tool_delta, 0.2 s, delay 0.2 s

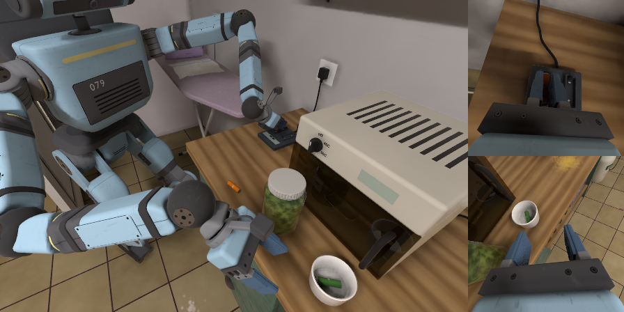R 61 387 169, 76 57 -32, -39 0 -92, 59. L 185 471 768, 71 59 39, 48 0 -88, 13. Camera 525, 0 64 77, 100 1 0

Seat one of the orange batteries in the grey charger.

R500500500 L487500509500500500487
